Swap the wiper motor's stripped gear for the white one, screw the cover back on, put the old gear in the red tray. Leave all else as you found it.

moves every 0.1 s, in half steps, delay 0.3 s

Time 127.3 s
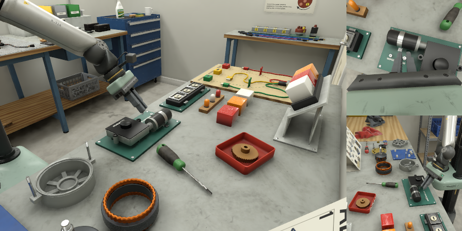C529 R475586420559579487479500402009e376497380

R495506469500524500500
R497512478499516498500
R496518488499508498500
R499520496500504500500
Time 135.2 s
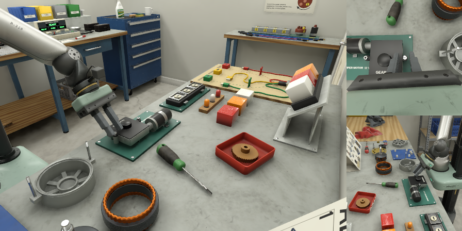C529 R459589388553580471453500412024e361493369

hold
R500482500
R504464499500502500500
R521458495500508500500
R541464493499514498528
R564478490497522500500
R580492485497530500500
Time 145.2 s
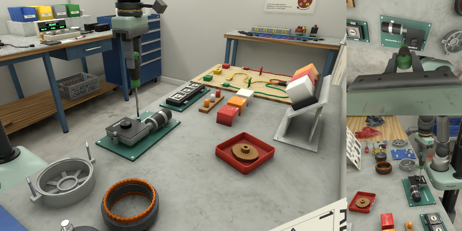C529 R472547410500600500467500406031e389501375

R502508499500590500500
R500508500498610501500
R500508500498614501500
R499508498500616500500
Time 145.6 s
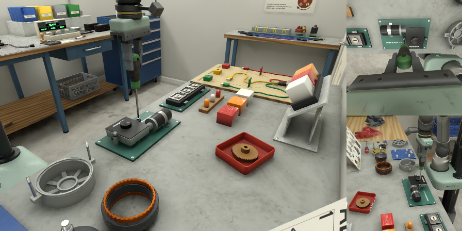C529 R472548410500600500444500417031e389500375

R497508500500616500500
R498508501500614500500
R500508503498614501500
R501508502500614500500
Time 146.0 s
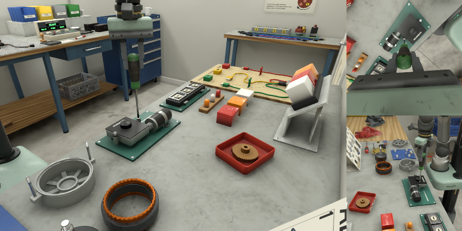C529 R471548410500600500401500488031e388500377

R501510502500614500500e494500516
R501510502500616500500
R500506503500616500500
R501506502500614500500
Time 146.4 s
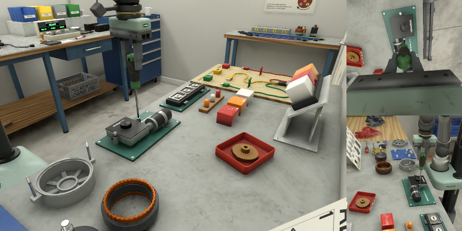C529 R471548410500600500426500567031e387500378

R502506503500614500500
R502506503500614500500
R501508502500614500500
R503506500500616500500
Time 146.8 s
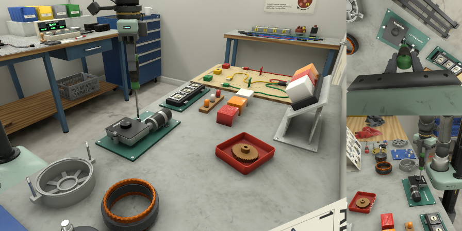C529 R471549410500600500504500600031e386500381

R504506502500616500500
R504506502498614501500
R503506500497614500500e495502518
R503508500499614498500
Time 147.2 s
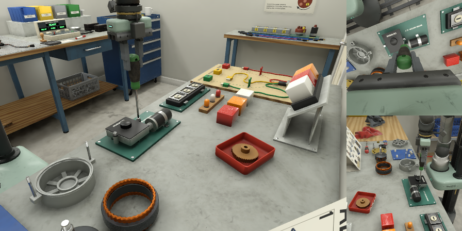C529 R471549411500600501579500561031e385500383

R502508499499614498500
R503508498498614501500
R503508498498608501500
R502508499498568501500
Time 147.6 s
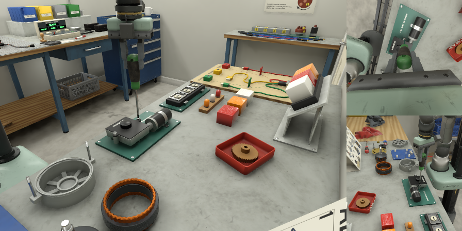C529 R471549411500600500598500480031e385501386

hold
hold
hold
R501498502
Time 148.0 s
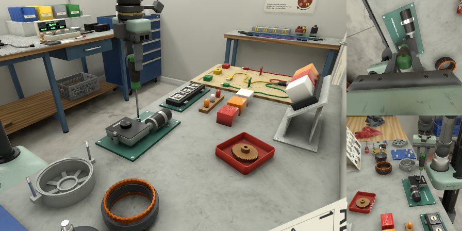C529 R472549410500600501568500427031e385501387

R501490502498494501500
R498488501499454498500
R497494500500410500500
R497498500500392500500
R498500501500388500500
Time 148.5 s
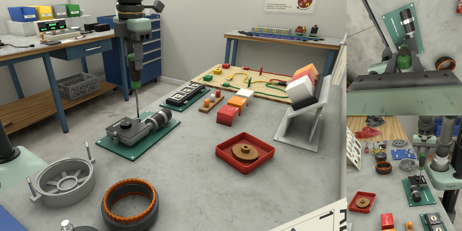C529 R472548411499600500569500428031e385501388

R497500500500388500500
R500500500501388502500e501500494
R497500500501388502500
R497500500500388500500
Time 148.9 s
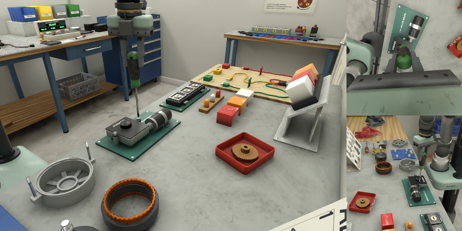C529 R471547411500600500600500495031e385501385

R500498497500388500500
R499498498500388500500
R499500498500388500500
R499500498500388500500
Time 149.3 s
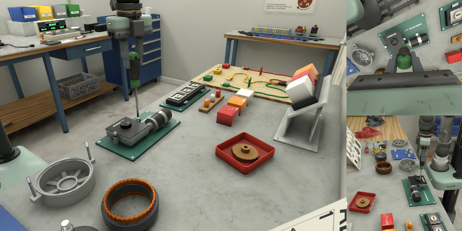C529 R471547411500600500569500573031e386500383

R502500499500390500500
R500500497500388500500
R502500499500388500500
R502500499500388500500
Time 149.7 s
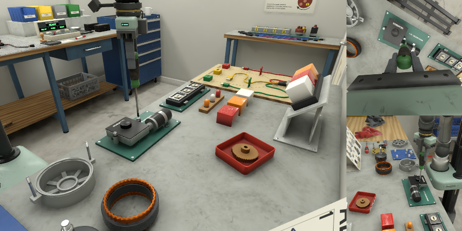C529 R471547410500600500490500600031e386500380

R502500499500388500500e503502498
R502500499500388500500
R501500502500388500500
R502500499500388500500
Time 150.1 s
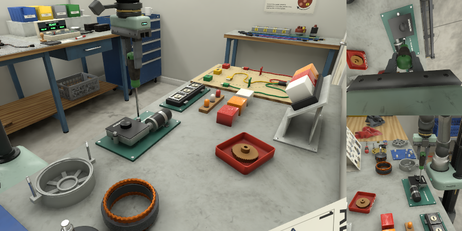C529 R471547410500600500418500558031e387500378

R503500500500388500500
R503502500500396500500
R501508502500436500500
R500512500500486500500
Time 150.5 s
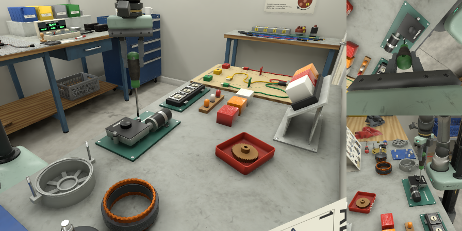C529 R471547410500600500403500477031e388500377

R499510498500544500500
R499504498500590500500
R500504500500610500500
R498504501500614500500
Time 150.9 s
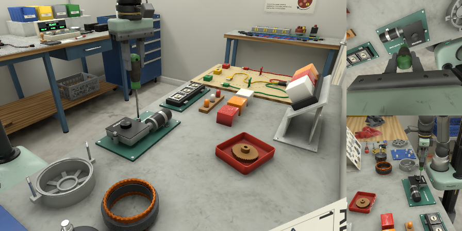C529 R472549410500600500425500434031e389500376

R498504501500614500500
R498504501500614500500e491498516
R500506500500614500500
R498506501500614500500
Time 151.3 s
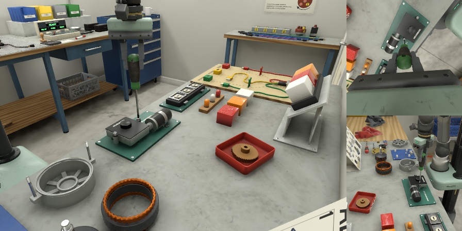C529 R471549410500600500400500503031e388500377

R501504502500614500500
R500504503500614500500
R500504503500614500500
R501506502500614500500
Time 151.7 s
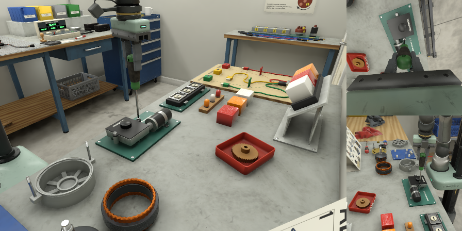C529 R471549410500600501437500577031e386500379

R501506502500616500500
R501506502500616500500
R501504502500614500500
R504504502498614501500
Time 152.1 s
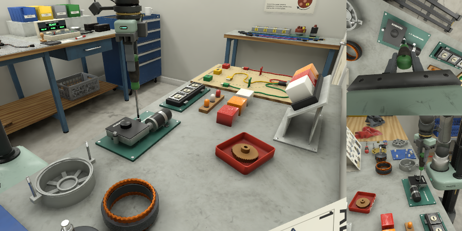C529 R471549410500600500517500599031e386500381

R504504502498614501500e499504520
R503506500500614500500
R500506500499614498500
R503506500500614500500
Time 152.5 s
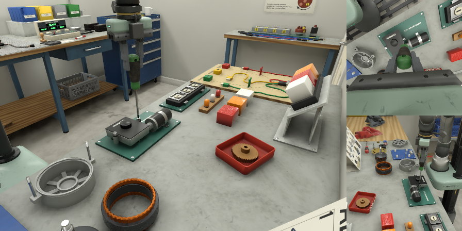C529 R471549411500600500586500552031e385500383

R503506500500614500500
R503504500498608501500
R502504499500568500500
R500504500500524500500
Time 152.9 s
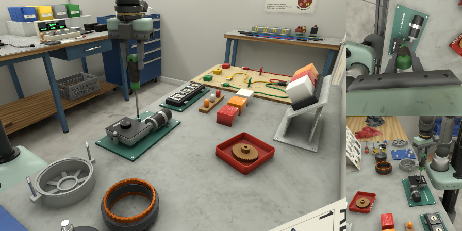C529 R471549411500600500595500469031e385501386

R500504500
hold
hold
R500496500
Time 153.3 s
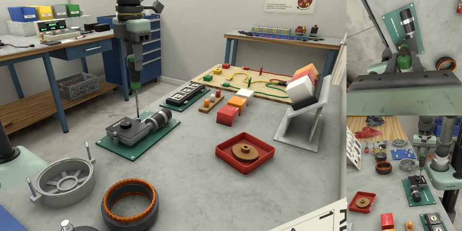C529 R472549411500600500568500427031e385501387

R500490500500494500500
R500490500500454500500
R498494501500410500500
R498498501500392500500
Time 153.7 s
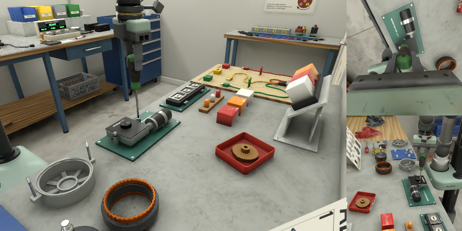C529 R472549411500600500568500427031e385501387

R497500500500388500500e501500494
R499500498500388500500
R497500500500388500500
R499500498500388500500
